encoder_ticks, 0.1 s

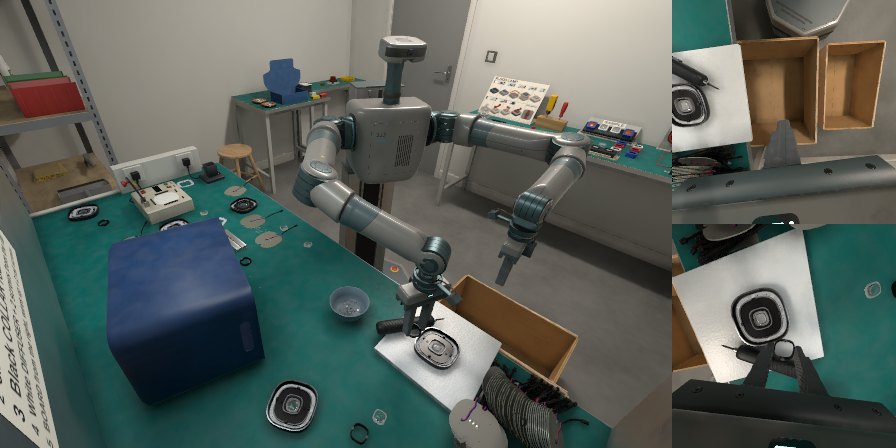R joints 95 21 -110 73 -81 74 41, 717 -137 84, -1 0 -100, 16 -99 0, 37. L joints 96 32 -102 93 95 -81 95, 649 167 134, 0 0 -100, -58 82 0, 0. Torso joints 645. Base. Camera 1222 -497 825, -80 20 -57, 23 97 2
3125,2289,801,2884,1132,2895,2515,37,3144,2412,886,3106,3125,1131,3134,0,645,0,0,2048

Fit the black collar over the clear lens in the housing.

3102,2203,825,2768,1133,2912,2275,34,3144,2412,886,3107,3125,1131,3134,0,645,0,0,2048
